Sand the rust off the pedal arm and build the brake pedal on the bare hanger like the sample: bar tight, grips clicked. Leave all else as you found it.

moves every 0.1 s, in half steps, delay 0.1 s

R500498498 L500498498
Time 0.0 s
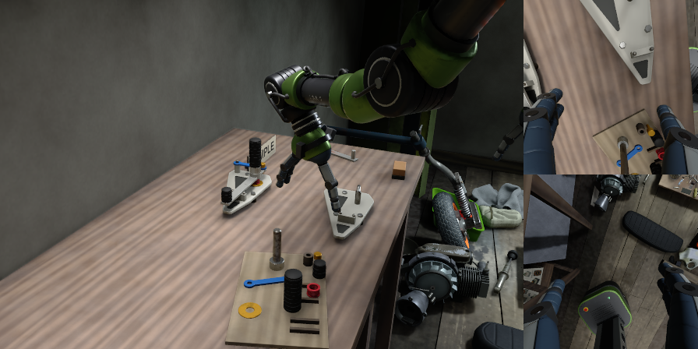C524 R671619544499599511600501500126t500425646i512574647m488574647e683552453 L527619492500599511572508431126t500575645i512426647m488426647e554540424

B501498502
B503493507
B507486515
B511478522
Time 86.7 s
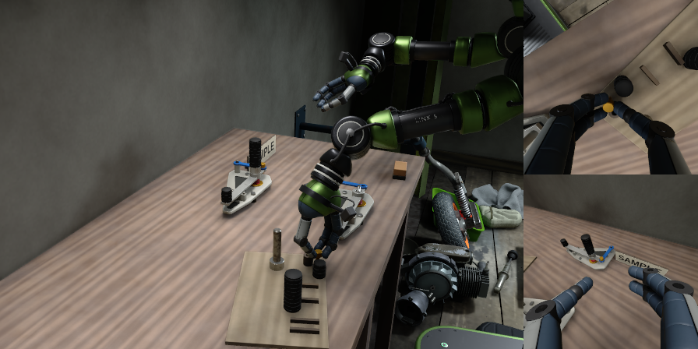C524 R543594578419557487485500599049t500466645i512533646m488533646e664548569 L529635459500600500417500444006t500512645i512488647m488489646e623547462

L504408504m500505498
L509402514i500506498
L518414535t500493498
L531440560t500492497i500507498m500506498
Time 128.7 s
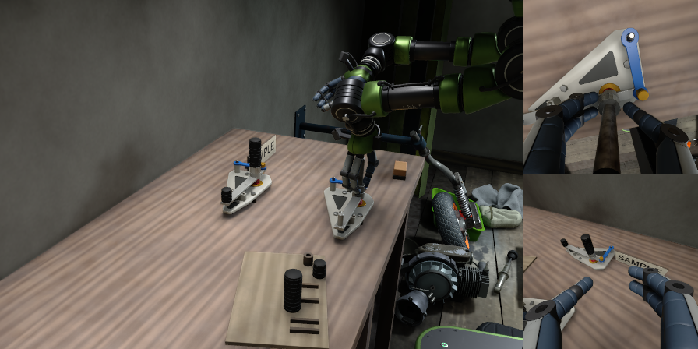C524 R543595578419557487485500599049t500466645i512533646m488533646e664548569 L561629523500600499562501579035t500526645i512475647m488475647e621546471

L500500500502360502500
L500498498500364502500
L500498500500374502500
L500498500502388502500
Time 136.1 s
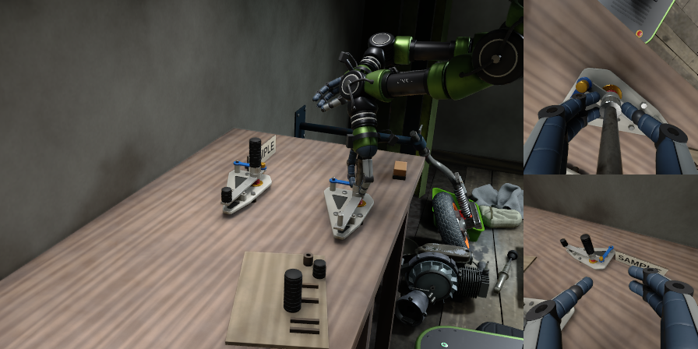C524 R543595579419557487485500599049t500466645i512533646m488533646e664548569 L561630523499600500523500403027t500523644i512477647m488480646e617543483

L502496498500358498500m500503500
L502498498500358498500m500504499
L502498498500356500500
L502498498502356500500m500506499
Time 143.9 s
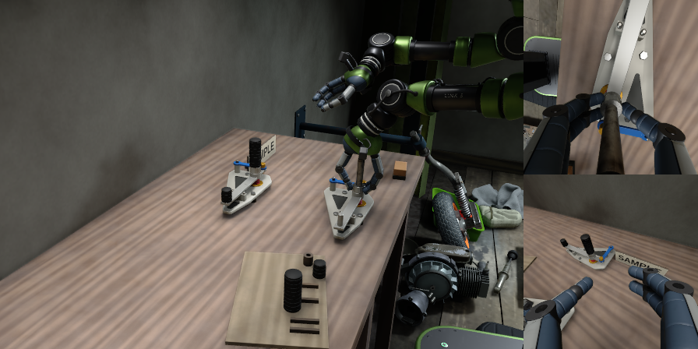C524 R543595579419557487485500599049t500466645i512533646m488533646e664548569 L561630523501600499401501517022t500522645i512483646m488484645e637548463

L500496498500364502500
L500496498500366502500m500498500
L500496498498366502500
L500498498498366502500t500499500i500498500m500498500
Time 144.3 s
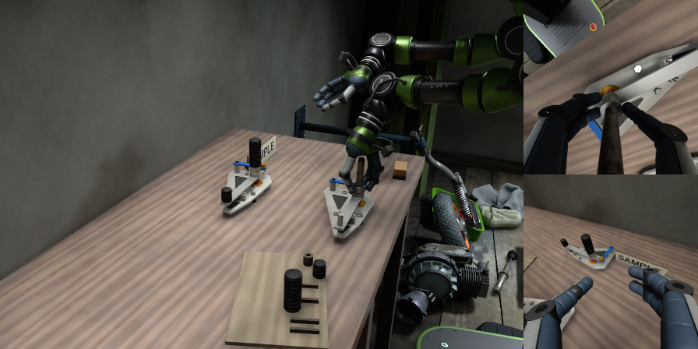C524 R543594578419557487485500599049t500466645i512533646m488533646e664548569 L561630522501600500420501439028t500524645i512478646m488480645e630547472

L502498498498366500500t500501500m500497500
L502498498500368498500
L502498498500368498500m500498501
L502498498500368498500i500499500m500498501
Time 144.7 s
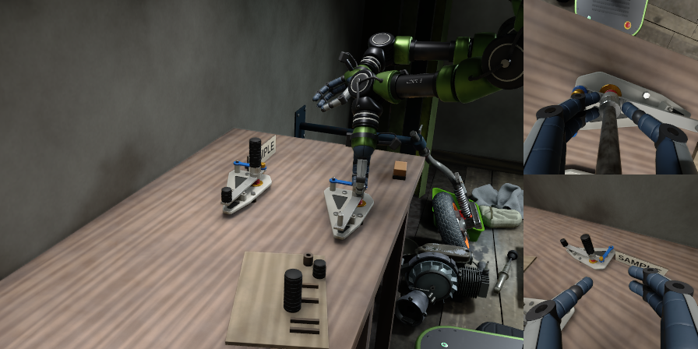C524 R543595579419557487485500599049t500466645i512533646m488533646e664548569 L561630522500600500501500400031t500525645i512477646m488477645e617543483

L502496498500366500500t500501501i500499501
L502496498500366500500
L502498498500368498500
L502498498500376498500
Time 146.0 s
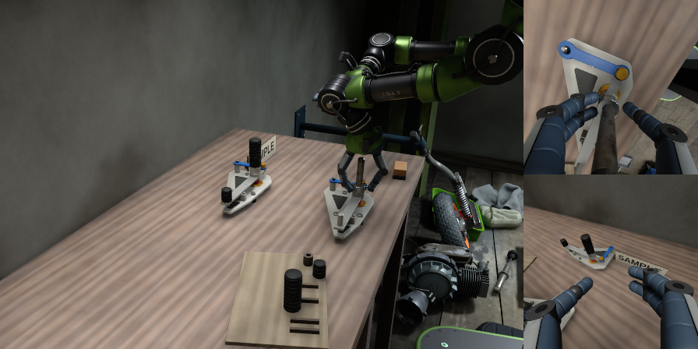C524 R543595579419557487485500599049t500466645i512533646m488533646e664548569 L561630523500600500599500488034t500526646i512475647m488475646e611542480

L500500498500514500500
L500498498500536500500t500494500i500506500
L502498498500558500500t500494500i500501500m500505500
L502498500500574500500t500497500m500505500
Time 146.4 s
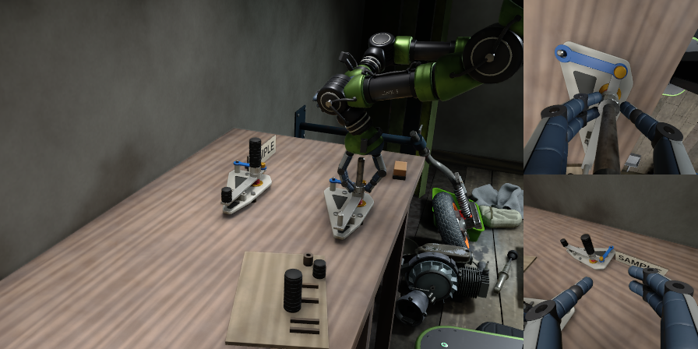C524 R543595578419557487485500599049t500466645i512533646m488533646e664548569 L561630522500600500597500475025t500521646i512479647m488479647e610541481

L502498500500578500500t500494498i500507498m500504499
L502498500500580500500t500483492i500517494m500512495
L502498498500580500500t500473486i500525490m500521491
L502498500500580500500t500470484i500526489m500523490
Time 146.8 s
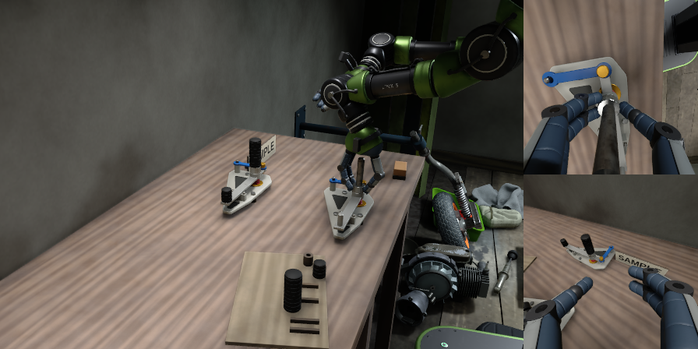C524 R543595578419557487485500599049t500466645i512533646m488533646e664548569 L561630522500600500570500428020t500518645i512481647m488481646e611541484

L502498500500580500500i500526489m500523490
L502496500500582500500
L502496500500582500500
L502496500500582500500
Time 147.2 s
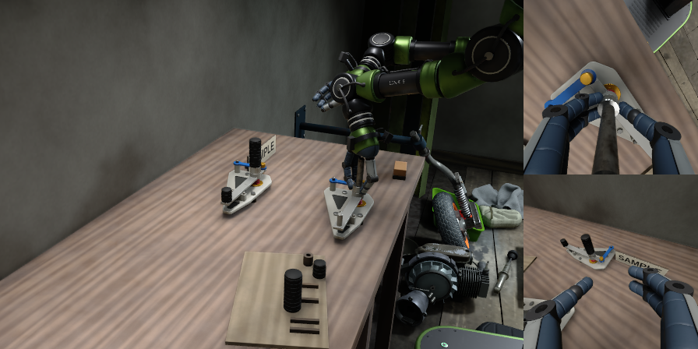C524 R543595578419557487485500599049t500466645i512533646m488533646e664548569 L561630522501600500533500406019t500517645i512481647m488481646e613542484

L502496502500580502500
L504496502500582502500
L504496502500578502500
L504496502500564500500
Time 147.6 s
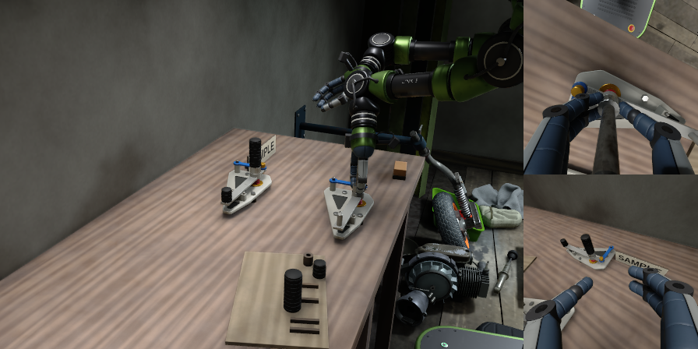C524 R543595578419557487485500599049t500466645i512533646m488533646e664548569 L561630522500600500485500401019t500517645i512482647m488482646e619544482

L504496500500546500500
L504496500500536500500
L506496500500530502500
L506496500500530502500
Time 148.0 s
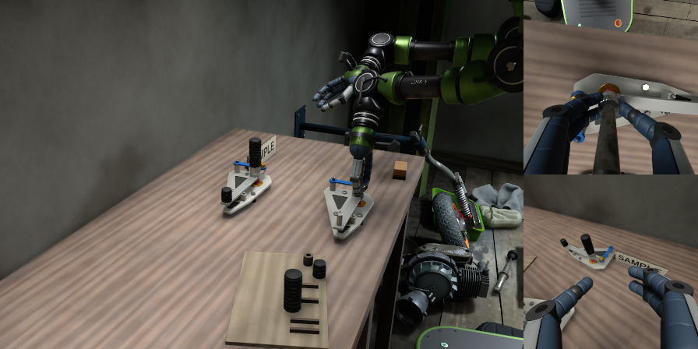C524 R543595579419557487485500599049t500466645i512533646m488533646e664548569 L560630522500600500458500409018t500517645i512482647m488483646e623545479

L502498498500498500500
hold
hold
hold
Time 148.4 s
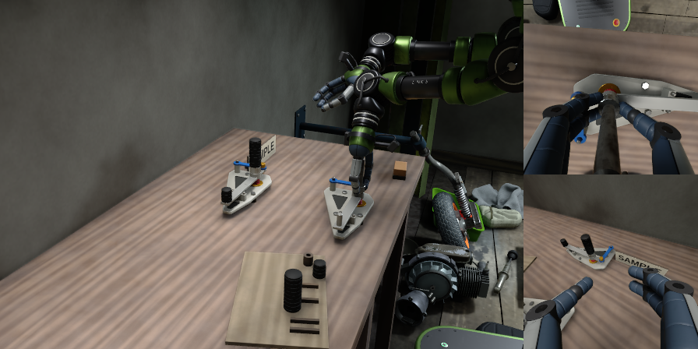C524 R543595579419557487485500599049t500466645i512533646m488533646e664548569 L560630522500600499458500409018t500517645i512482647m488483646e623545479

hold
Lt500475488i500522491m500518493
L504494498t500489496i500509497m500508497
L504482498t500501500i500499500m500499500
L504464498t500502500i500498500m500498500
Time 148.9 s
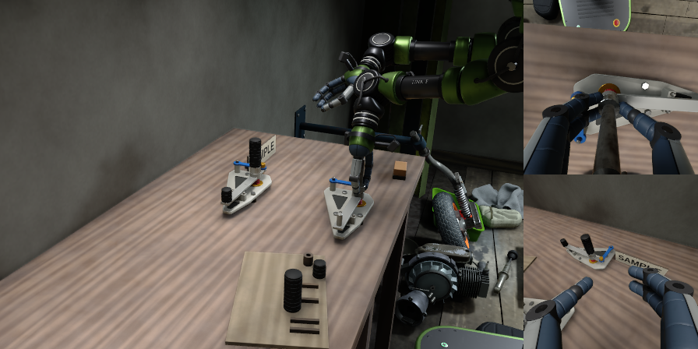C524 R543595579419557487485500599049t500466645i512533646m488533646e664548569 L560630522501600499457500410020t500518645i512481647m488482646e623545479

L502434498t500503500i500498500m500498500
L502408500t500503500i500497500m500498500
L502388500t500505500i500496500m500496500
L500380498t500504500m500496500
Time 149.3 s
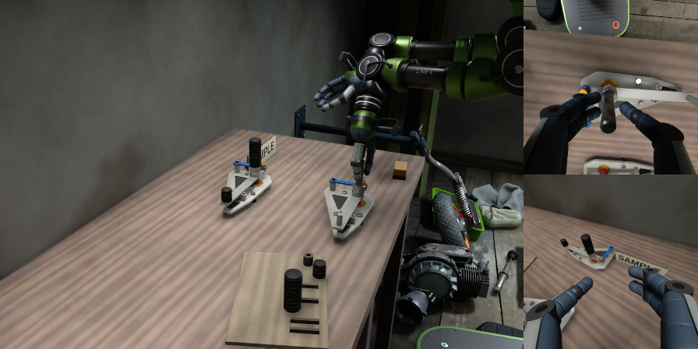C524 R543594578419557487485500599049t500466645i512533646m488533646e664548569 L560618522500600499457500410026t500522645i512478647m488479646e625546476

L498378494500500502500t500503500
L497386488502500508500t500502500
L492414468503500520500m500499500
L485446443504500534500
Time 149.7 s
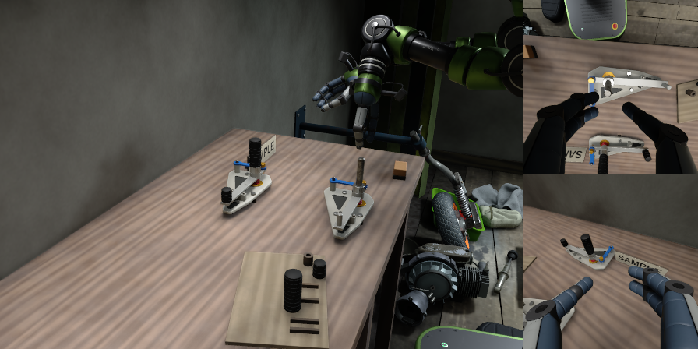C524 R543595579419557487485500599049t500466645i512533646m488533646e664548569 L560597521497600500457499410033t500525645i512475647m488476646e627547474

L476486417507498552500
L469512398509498565500
L466530386513492567500
L464534382515486563500
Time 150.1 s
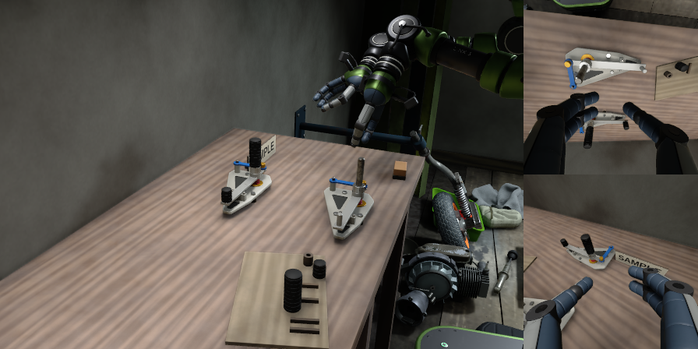C524 R543594578419557487485500599049t500466645i512533646m488533646e664548569 L553595504462592505461489409033t500526645i512475647m488475646e644548457

L462536382519476551500
L460538384524466541500
L460538384531456530500
L460538384537450522500
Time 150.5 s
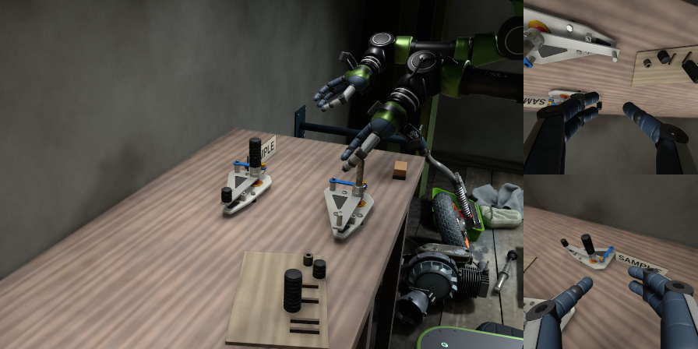C524 R543594578419557487485500599049t500466645i512533646m488533646e664548569 L545601483438578508481494402033t500526645i512475647m488475646e656547450

L458538384543442516500
L460536386551436515500
L463532396558432511500
L467528408562430509500
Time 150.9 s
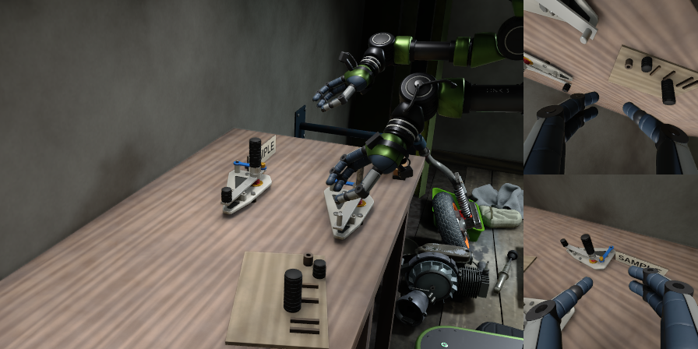C524 R543594578419557487485500599049t500466645i512533646m488533646e664548569 L538607466429571506512520403033t500526645i512475647m488475646e657547455

L474522429564428507500
L481518443564428505500
L486512457564430505500
L488510463566430505500
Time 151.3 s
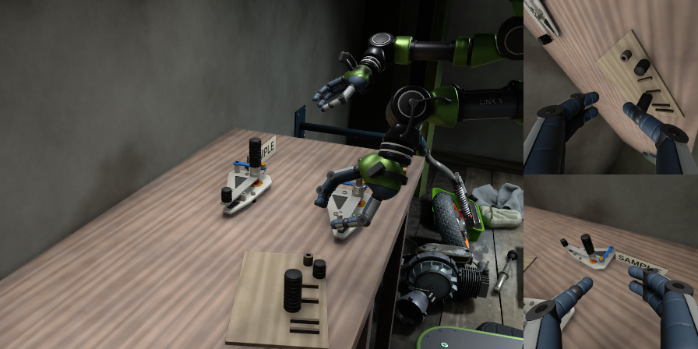C524 R543595578419557487485500599049t500466645i512533646m488533646e664548569 L533611452425566500551558437033t500526645i512475647m488475646e651548460

L490508467566432505500
L490506469568432505500
L490508469568432507500
L490508469568434509500
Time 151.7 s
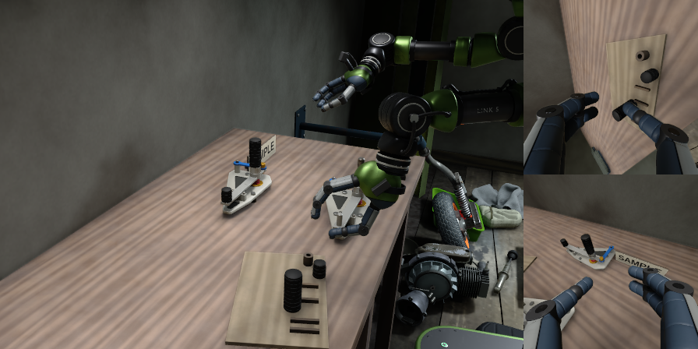C524 R543594578419557487485500599049t500466645i512533646m488533646e664548569 L531613447424565495564575484033t500526645i512475647m488475646e647548461

L490508469568434511500
L490508469568434511500
L492510470569434514500
L490508469569436516500
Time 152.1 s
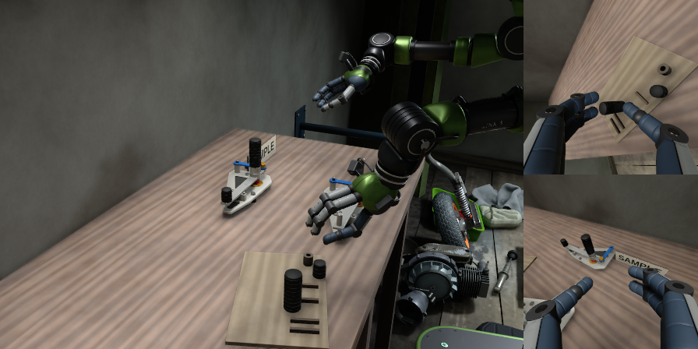C524 R543594578419557487485500599049t500466645i512533646m488533646e664548569 L529614441423563490554573542033t500526645i512475647m488475646e644548462

L490508469569436518500
L490508469569438518500
L490508469569438520500
L490508469569438520500
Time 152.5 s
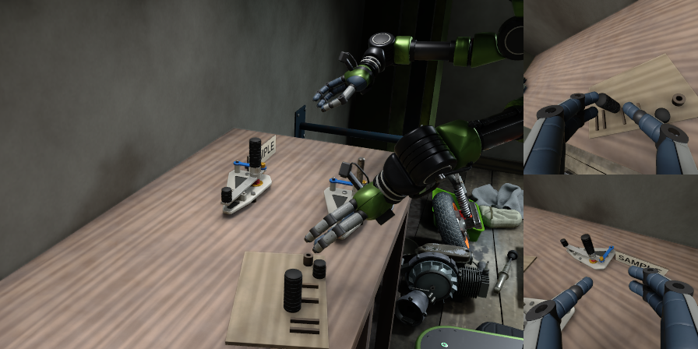C524 R543594578419557487485500599049t500466645i512533646m488533646e664548569 L526616436422561485522549585033t500526645i512475647m488475646e642548461

L491508472565442519500
L493506474559448519500
L495504480545460516500
L497502486531472512500
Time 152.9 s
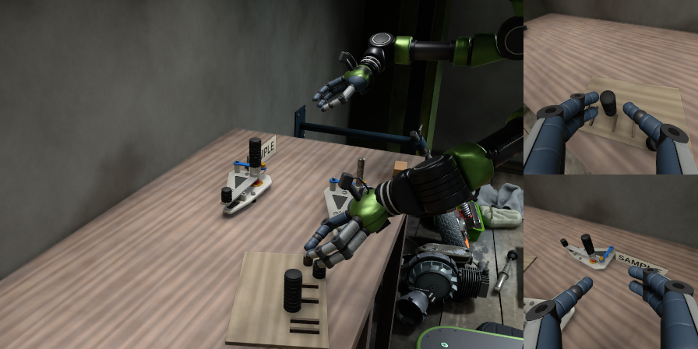C524 R543594578419557487485500599049t500466645i512533646m488533646e664548569 L524618430421558481483509598033t500526645i512475647m488475646e641548461

L498500494518486507500
hold
hold
hold
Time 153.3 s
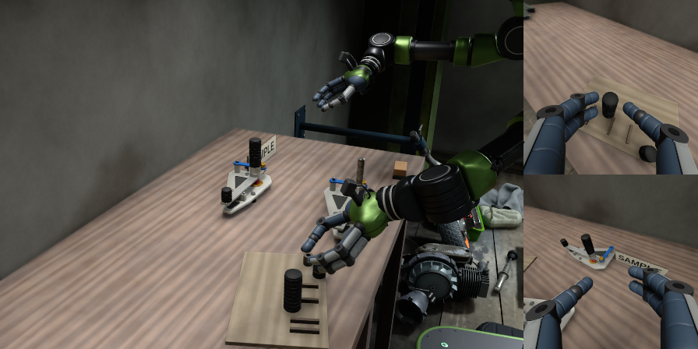C524 R543594578419557487485500599049t500466645i512533646m488533646e664548569 L524618429421558480477501597033t500526645i512475647m488475646e640548461

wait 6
L502498502
hold
hold
hold
L496512500t500504500i500496499m500496500
L490526499
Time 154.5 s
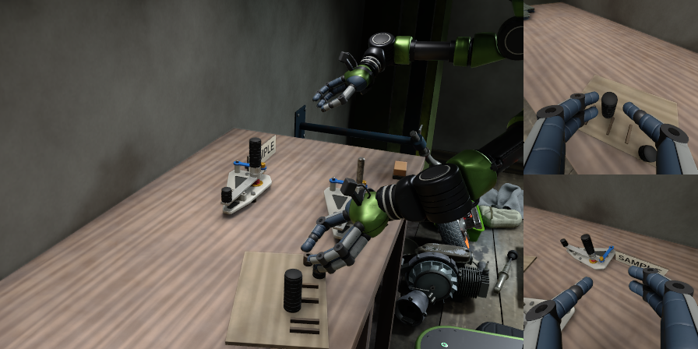C524 R543594578419557487485500599049t500466645i512533646m488533646e664548569 L524618430421558481477501597035t500526645i512475647m488475646e640548461

L478548497
L472562495
L472560493
L478550493
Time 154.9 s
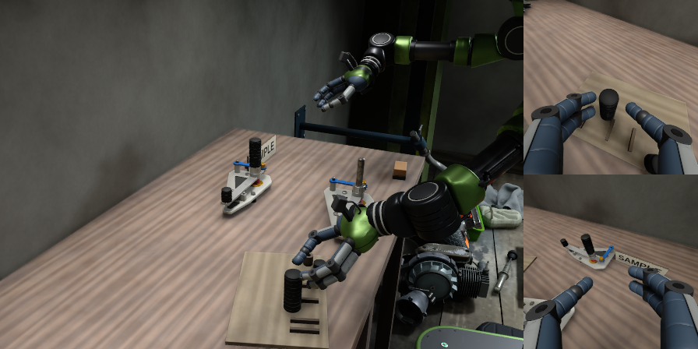C524 R543595578419557487485500599049t500466645i512533646m488533646e664548569 L519628429420557480477501597041t500530645i512472646m488471646e631548456

L486534495
L492522498
hold
hold
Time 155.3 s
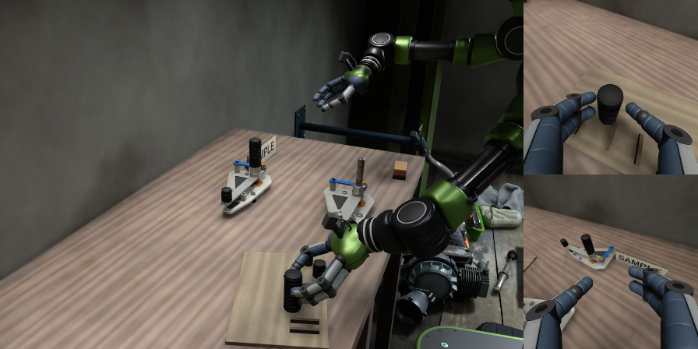C524 R543594578419557487485500599049t500466645i512533646m488533646e664548569 L517633428420557480477501597041t500530645i512471646m488471646e626547453

hold
L500498500
hold
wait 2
Lt500497500i500503500m500504500
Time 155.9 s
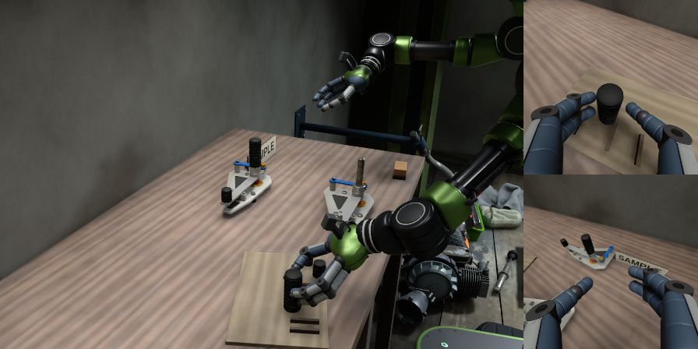C524 R543594578419557487485500599049t500466645i512533646m488533646e664548569 L516633428421558481477501597040t500529645i512472646m488472646e625547453

L502496500t500496500i500504500m500505500
Lt500496500
L502494500t500496500i500504500m500505500
Lt500496500i500504500m500505500
L502494500t500496500
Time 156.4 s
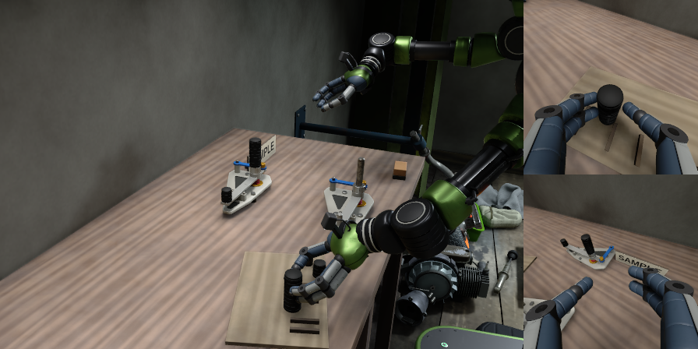C524 R543594578419557487485500599049t500466645i512533646m488533646e664548569 L516633428421557480477501597031t500525645i512476646m488477646e625547453

L502490500t500496500i500504500m500505500
L504482502t500496500i500504500m500505500
L507470510500500498500t500501500m500501500
L515464523500504492500t500490496i500507498m500508497
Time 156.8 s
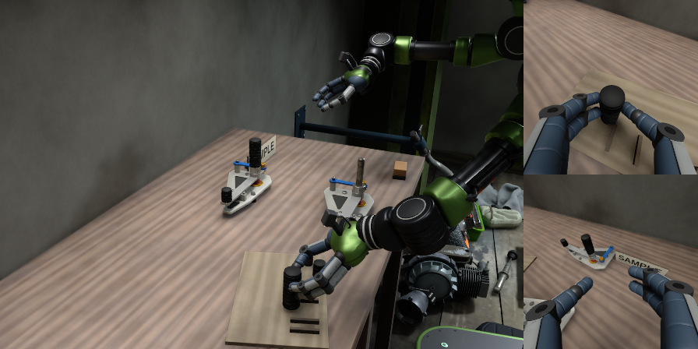C524 R543595578419557487485500599049t500466645i512533646m488533646e664548569 L517630429421558481477501597025t500522646i512479646m488481647e628547454

L524460547499510486500t500478490i500515494m500516493
L534460572499516478500t500469485i500522491m500523490
L543460592499520474500t500472486
L549458601499524472500t500474487i500523490m500523490
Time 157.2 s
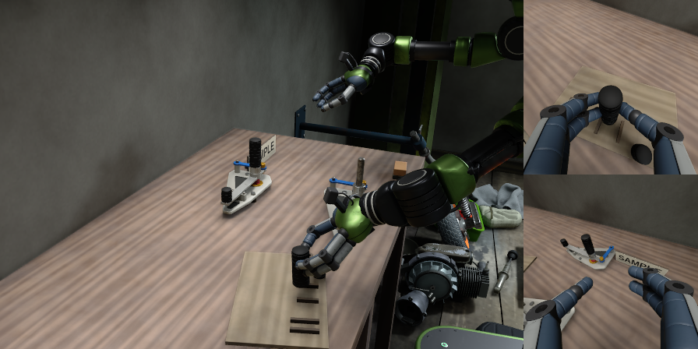C524 R543594578419557487485500599049t500466645i512533646m488533646e664548569 L522624440427567487485503599018t500516643i512480646m488482646e638548460

L553458605499526474500t500477489i500524490m500524490
L553458607501528476500
L553460607503528480500
L553460607505530484500
